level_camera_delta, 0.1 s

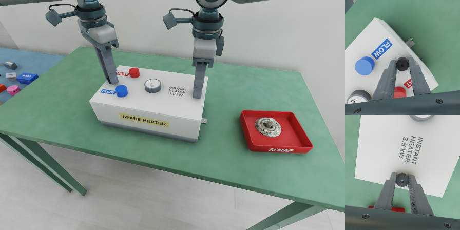R 76 326 405, -1 100 0, 13 0 99, 26. L -201 325 472, 0 100 0, -67 0 74, 26. Camera 1279, 0 73 68, 100 0 0

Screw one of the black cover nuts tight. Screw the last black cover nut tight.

R503500499499576499474 L499500500500574500474
